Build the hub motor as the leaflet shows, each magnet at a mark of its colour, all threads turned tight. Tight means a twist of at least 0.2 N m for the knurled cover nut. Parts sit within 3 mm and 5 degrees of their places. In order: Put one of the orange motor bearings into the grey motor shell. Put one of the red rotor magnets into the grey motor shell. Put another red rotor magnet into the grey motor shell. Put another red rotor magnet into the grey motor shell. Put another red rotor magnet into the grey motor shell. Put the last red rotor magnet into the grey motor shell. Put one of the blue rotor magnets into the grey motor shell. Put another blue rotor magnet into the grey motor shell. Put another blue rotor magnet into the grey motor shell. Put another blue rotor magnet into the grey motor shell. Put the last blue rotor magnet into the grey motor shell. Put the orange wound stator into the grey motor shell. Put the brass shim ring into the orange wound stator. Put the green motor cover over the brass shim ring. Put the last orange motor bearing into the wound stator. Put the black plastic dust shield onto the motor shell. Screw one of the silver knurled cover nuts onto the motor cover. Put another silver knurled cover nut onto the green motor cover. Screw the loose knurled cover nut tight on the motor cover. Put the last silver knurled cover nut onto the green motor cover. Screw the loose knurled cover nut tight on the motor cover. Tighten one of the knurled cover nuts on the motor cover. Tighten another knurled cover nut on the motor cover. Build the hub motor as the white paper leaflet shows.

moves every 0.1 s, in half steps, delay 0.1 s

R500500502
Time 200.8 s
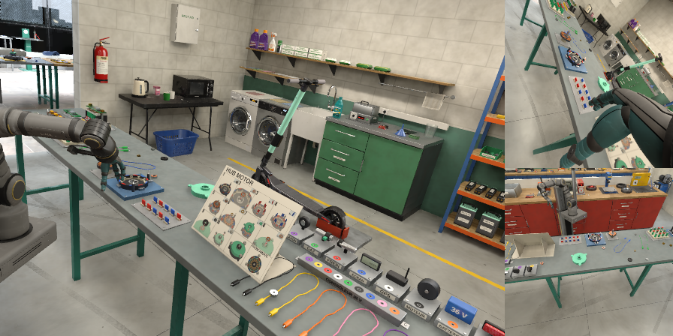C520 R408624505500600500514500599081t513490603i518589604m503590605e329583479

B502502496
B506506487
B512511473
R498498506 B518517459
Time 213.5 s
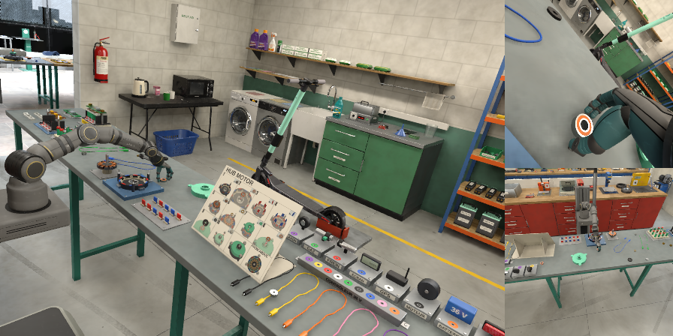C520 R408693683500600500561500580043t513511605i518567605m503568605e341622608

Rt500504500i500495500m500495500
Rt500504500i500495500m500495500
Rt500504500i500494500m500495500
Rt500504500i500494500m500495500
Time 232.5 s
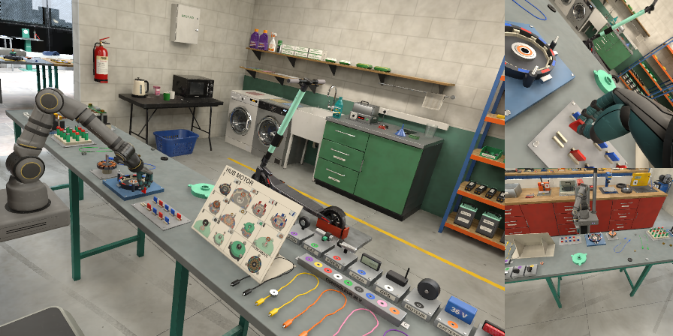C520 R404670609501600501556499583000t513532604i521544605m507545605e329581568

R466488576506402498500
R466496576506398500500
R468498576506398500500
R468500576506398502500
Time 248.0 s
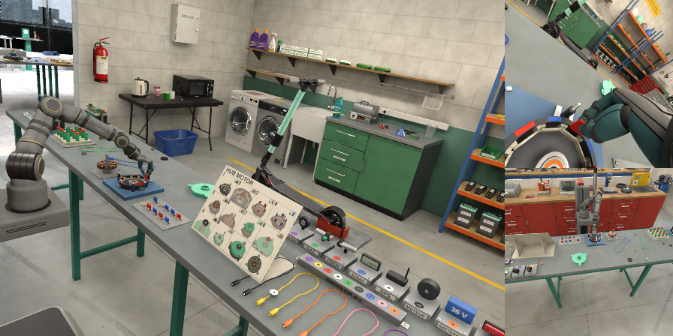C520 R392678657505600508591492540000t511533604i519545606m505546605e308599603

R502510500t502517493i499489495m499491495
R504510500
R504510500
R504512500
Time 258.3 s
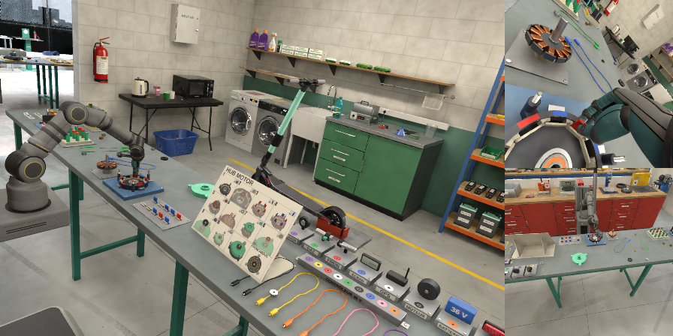C520 R377682665498600499484501599000t512532604i520544605m505545605e337596592

Rt501514495i498492497m500494497
Rt500505498i499497499m500498499
Rt500499500i500501500m499500500
Rt500499500i500501500m500501500
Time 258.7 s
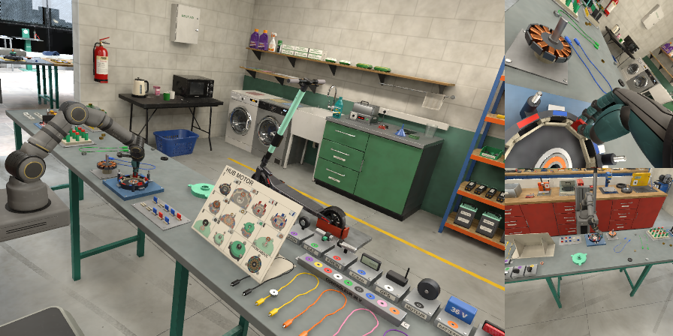C520 R377682665498600499484501599001t512531604i520545606m506546605e337596592

Rt500499500i500502500m500502500
Rt500498500i500502500m500503500
Rt500497500i500504500m500504500
hold
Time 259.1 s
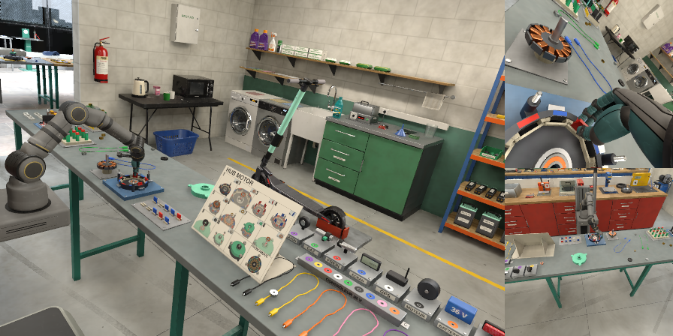C520 R377682665498600499484501599006t512529604i520547605m505548605e337596592

Ri500504500
Rm500502500
R500496498m500501500
R500476498
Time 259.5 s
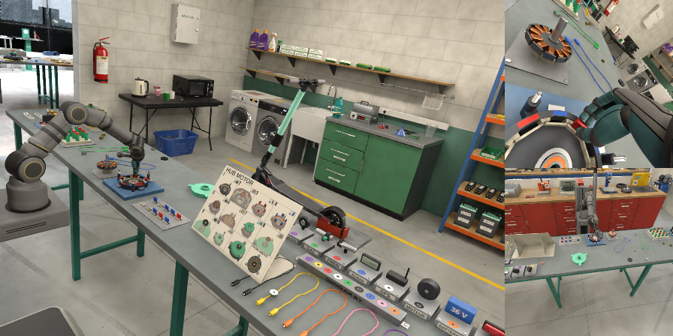C520 R377682665498600499484501599012t512527604i520551605m505552605e337596592

R502450496500502500500
R513428481500506502500
R528420457500514502500
R550436424500524504500e486464457
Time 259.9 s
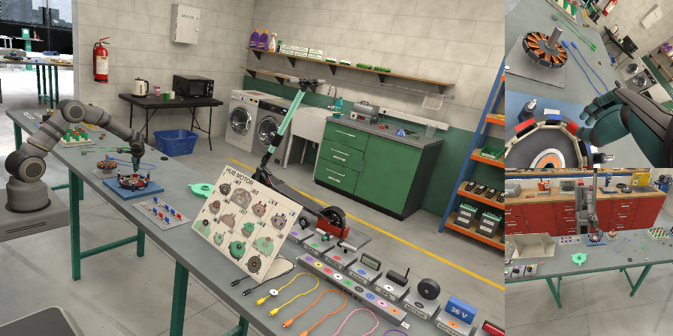C520 R378674663498600499486501599012t512527604i520552605m505552605e335593589

R567460395500532506500e492468454
R580482376500538508500
R587494366499542510500
R589498362501544510500
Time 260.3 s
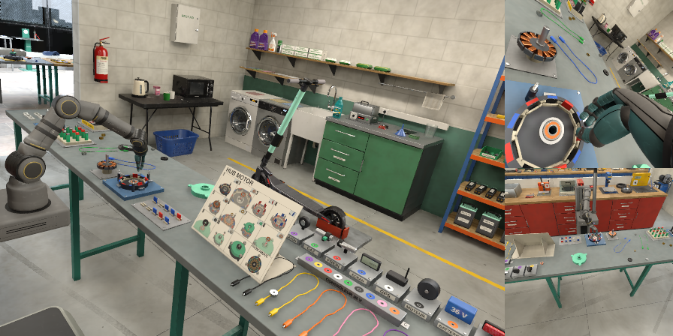C520 R388669647494600500504500600012t512527604i520552605m505552605e334588582

R589500362501544510500
R587500362502542508500
R587500362502542508500
R589500362502542508500
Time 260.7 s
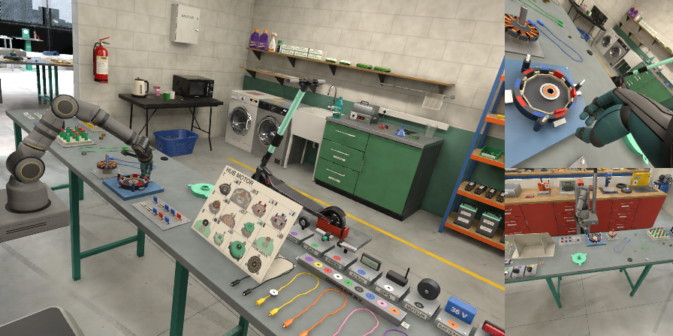C520 R401669626490599503526500597012t512527604i520552605m505552605e337587576

R589500360504544508500
R589500360504544508500
R589500360504544508500e539514480
R587502360504542508500e545520482
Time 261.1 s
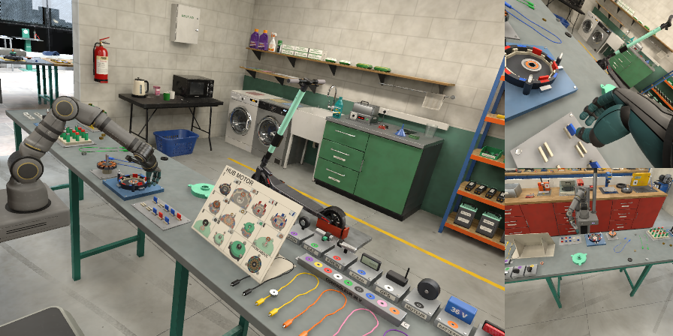C520 R415669606486599508547500588012t512527604i520552605m505552605e342588572

R587504364504542506500
R576526378504538506500
R565552395504532504500
R546578428504522502500
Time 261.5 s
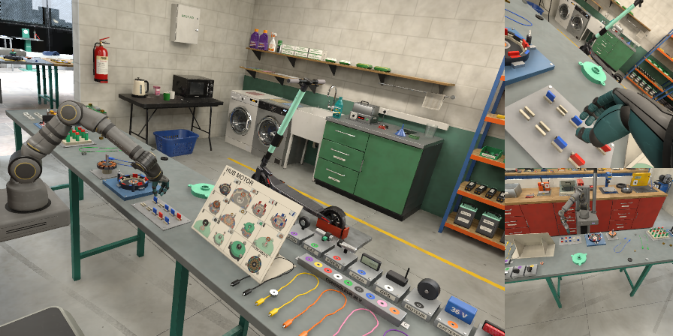C520 R426671589485598512563500578012t512527604i520552605m505552605e348590570

R526594457
R513588481500506500500
R504574492
R502548498
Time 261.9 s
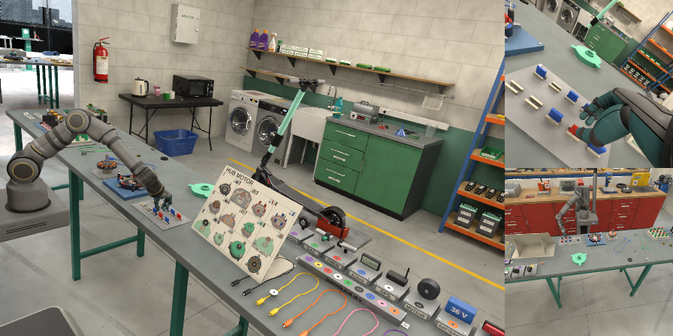C520 R430685582485598514568500573012t512527604i520552605m505552605e357598568

R500526500
hold
hold
hold
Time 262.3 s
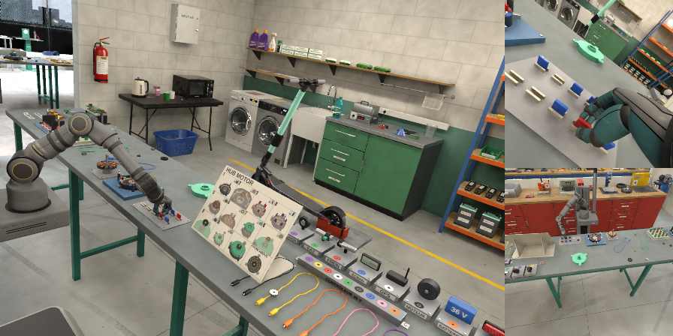C520 R430688582485598514568500573012t512527604i520552605m505552605e358599568

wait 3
R500500502
hold
hold
Rt501504501i500495500m500495500
hold
Rt501504500i500494500m500495500
Rt500506500i500494500m500495500
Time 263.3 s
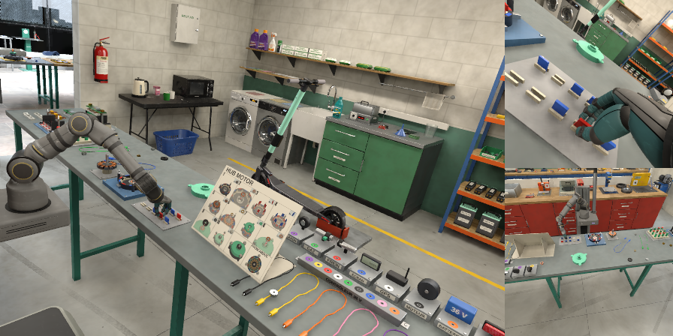C520 R430688582485598514568500573005t513530605i520548606m505548605e358599568

Rt500504500i500494500m500495500
Rt501507498i499496498m500497498
Rt502514494i498493496m499494496
Rt503522489i497492495m499492494
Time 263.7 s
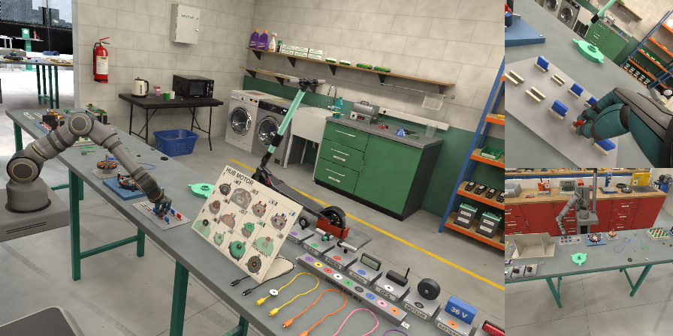C520 R430688582485598514568500573002t513531605i520544606m506545605e358599568

R500498500t502521490i498491495
R500496500t502521491i497488495m499490495
R500482500t502519492
R500458500
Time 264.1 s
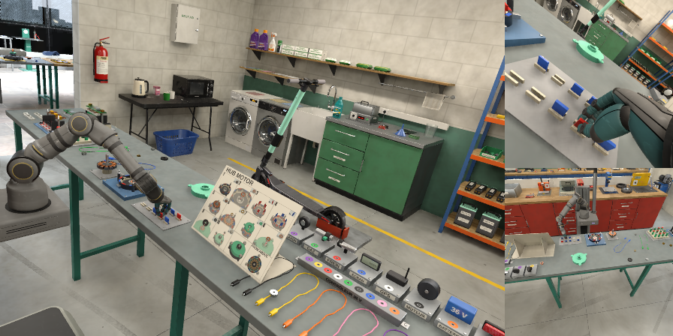C520 R430688582485598514568500573000t513533604i520546606m505546605e358599568

R496428502500502500500
R492402508500504500500
R477396525502510500500
R451408552502520498500
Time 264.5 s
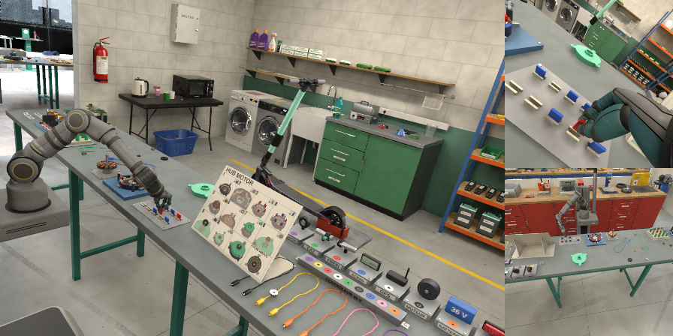C520 R430678582485598514569500572000t512533604i519545606m505545605e352593567

R426432580502530498500
R403460603502540498500
R392480617502544498500
R386494622502546498500
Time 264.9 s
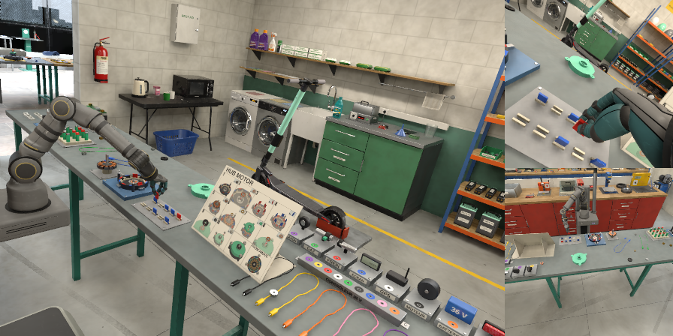C520 R419668594489598517580498561000t512533604i519545606m505545605e335583567

R392498615502544498500
R407500597502538498500
R426500578502532496500
R438500567502526498500
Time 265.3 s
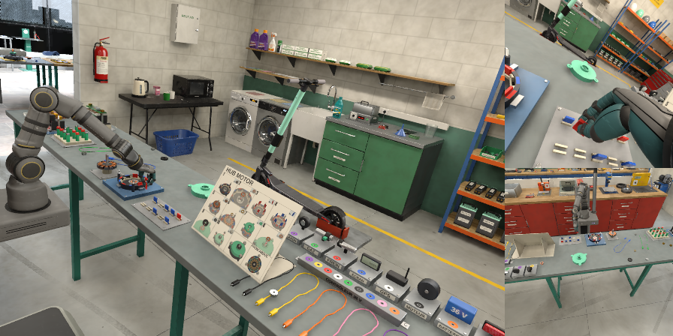C520 R403667610494598520591497541000t512533604i519545606m505545605e323578564

R445500561502524498500
R447498561502522498500
R449498559502522498500
R449496559502522496500
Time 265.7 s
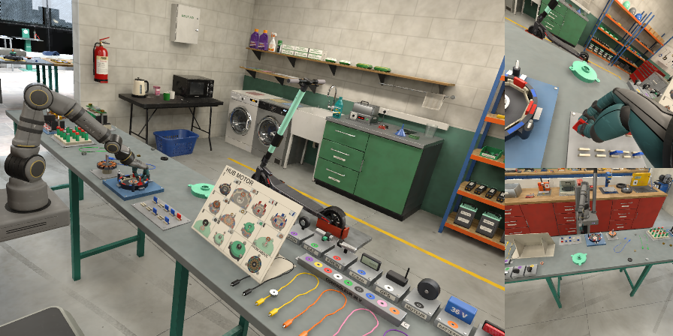C520 R395668619497598521595496530000t512533604i519545606m505545605e317578567

R449496557502522496500
R438494571500526496500
R419494592500534496500e371554593
R402496611500542496500
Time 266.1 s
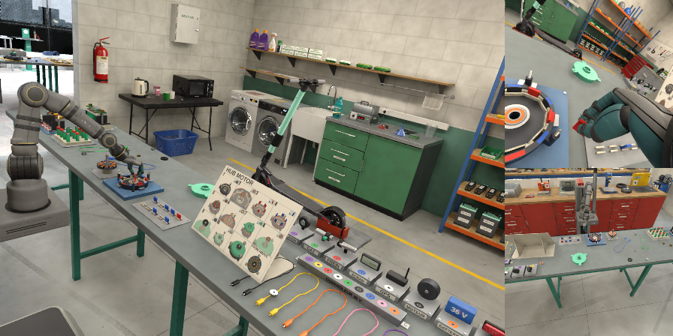C520 R387668628501598521598495518000t512533604i519545606m505545605e303582578

R390498622502546494500
R394510615502544494500
R409530597502538496500
R436552567500528498500
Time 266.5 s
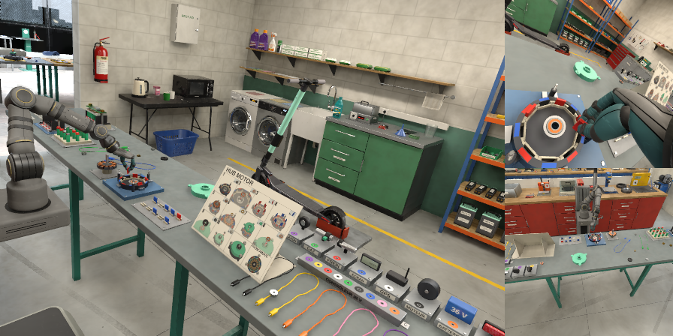C520 R372667646509597521600492495000t512533604i519545606m505545605e282597592

R464566538
R485560517
hold
hold
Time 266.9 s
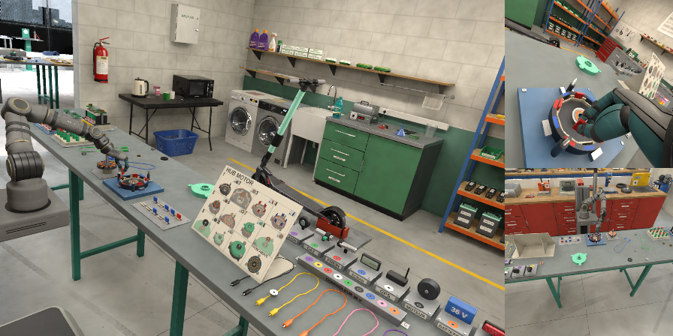C520 R365676652511597519599491486000t512533604i519545606m505545605e278605597

R500506500
hold
hold
hold
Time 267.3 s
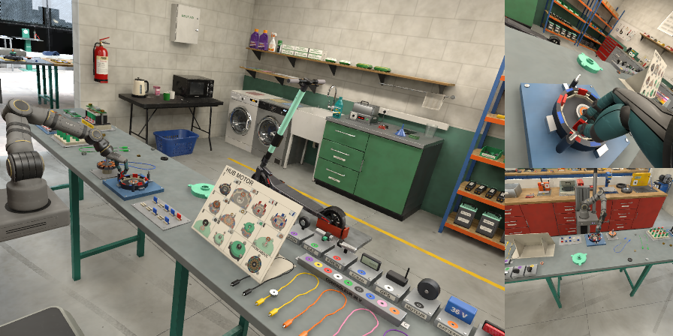C520 R365678653511597519599491486000t512533604i519545606m505545605e278605597

Rt501520492m500491496
hold
R504498498
hold
hold
